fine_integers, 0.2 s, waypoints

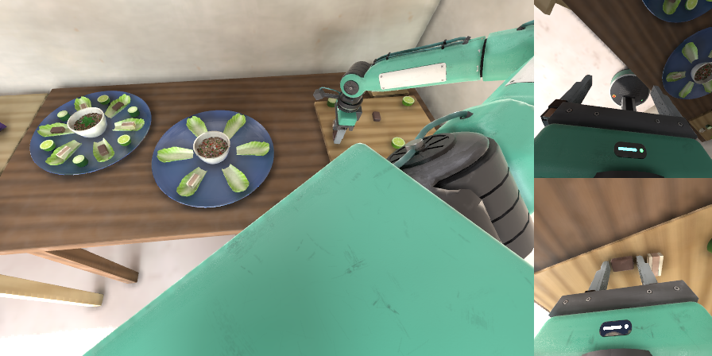R 378 -585 35, 1 0 -100, 70 -71 0, 50. L 609 202 351, 0 0 -100, 0 -100 0, 110. Head -40 58. Camera 107 -46 642, 40 -34 -85, -64 -77 0
37778,-58494,3457,-29051,-11953,-122,4963,60889,20212,35060,-31406,-7,28,11000,-6996,10106

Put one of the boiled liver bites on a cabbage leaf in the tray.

37789,-58542,3453,-29049,-11958,-119,4263,60875,20199,35064,-31415,-12,34,11000,-6994,10106
